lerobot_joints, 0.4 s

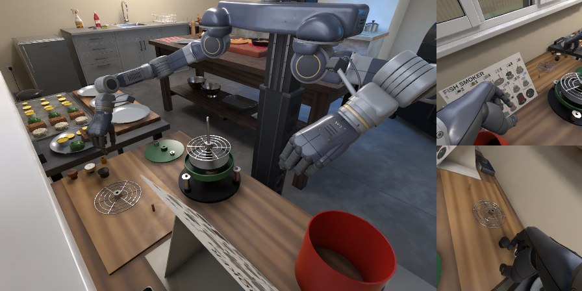R joints 59 66 -83 75 82 -57 -29, 569 -280 89, -1 0 -100, 79 62 -1, 19, tips 15 23 125, 15 71 126, 6 43 75, -10 40 66, -22 39 60. L joints 104 87 -77 107 117 -69 -4, 370 349 280, -8 -37 -93, -98 21 0, 9, tips 15 -30 124, 15 -64 126, 6 -44 74, -10 -40 66, -21 -39 60. Torso joints 595. Base. Camera 741 526 582, -56 -61 -56, -74 67 0
{"right_j1.pos": 59.1, "right_j2.pos": 65.9, "right_j3.pos": -83.4, "right_j4.pos": 74.8, "right_j5.pos": 82.2, "right_j6.pos": -56.7, "right_j7.pos": -28.9, "right_grip.pos": 20, "right_thumb_x.pos": 14.9, "right_thumb_y.pos": 22.9, "right_thumb_z.pos": 124.8, "right_index_x.pos": 15.4, "right_index_y.pos": 71.1, "right_index_z.pos": 125.5, "right_middle_x.pos": 6.3, "right_middle_y.pos": 43.3, "right_middle_z.pos": 74.6, "right_ring_x.pos": -9.8, "right_ring_y.pos": 39.8, "right_ring_z.pos": 66.1, "right_little_x.pos": -21.6, "right_little_y.pos": 38.7, "right_little_z.pos": 59.6, "left_j1.pos": 104.5, "left_j2.pos": 87.5, "left_j3.pos": -76.6, "left_j4.pos": 107.0, "left_j5.pos": 116.7, "left_j6.pos": -69.3, "left_j7.pos": -3.9, "left_grip.pos": 9, "left_thumb_x.pos": 15.2, "left_thumb_y.pos": -29.8, "left_thumb_z.pos": 124.0, "left_index_x.pos": 15.5, "left_index_y.pos": -63.8, "left_index_z.pos": 125.8, "left_middle_x.pos": 6.5, "left_middle_y.pos": -44.0, "left_middle_z.pos": 73.8, "left_ring_x.pos": -10.1, "left_ring_y.pos": -40.5, "left_ring_z.pos": 66.1, "left_little_x.pos": -21.4, "left_little_y.pos": -39.1, "left_little_z.pos": 59.9, "t1.pos": 595.0, "forward.pos": 0.0, "left.pos": 0.0, "turn_left.pos": 0.0}

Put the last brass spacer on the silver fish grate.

{"right_j1.pos": 55.8, "right_j2.pos": 64.8, "right_j3.pos": -80.2, "right_j4.pos": 62.1, "right_j5.pos": 83.9, "right_j6.pos": -54.3, "right_j7.pos": -41.8, "right_grip.pos": 20, "right_thumb_x.pos": 15.0, "right_thumb_y.pos": 23.0, "right_thumb_z.pos": 124.8, "right_index_x.pos": 15.3, "right_index_y.pos": 70.6, "right_index_z.pos": 125.5, "right_middle_x.pos": 5.7, "right_middle_y.pos": 43.9, "right_middle_z.pos": 74.2, "right_ring_x.pos": -9.8, "right_ring_y.pos": 39.7, "right_ring_z.pos": 66.0, "right_little_x.pos": -21.4, "right_little_y.pos": 38.7, "right_little_z.pos": 59.6, "left_j1.pos": 104.5, "left_j2.pos": 87.4, "left_j3.pos": -76.6, "left_j4.pos": 107.1, "left_j5.pos": 116.7, "left_j6.pos": -69.4, "left_j7.pos": -3.9, "left_grip.pos": 9, "left_thumb_x.pos": 15.3, "left_thumb_y.pos": -29.5, "left_thumb_z.pos": 124.1, "left_index_x.pos": 15.5, "left_index_y.pos": -63.7, "left_index_z.pos": 125.5, "left_middle_x.pos": 6.2, "left_middle_y.pos": -43.3, "left_middle_z.pos": 73.4, "left_ring_x.pos": -10.1, "left_ring_y.pos": -40.1, "left_ring_z.pos": 65.8, "left_little_x.pos": -21.1, "left_little_y.pos": -38.7, "left_little_z.pos": 59.1, "t1.pos": 595.0, "forward.pos": -0.2, "left.pos": 0.0, "turn_left.pos": 0.0}
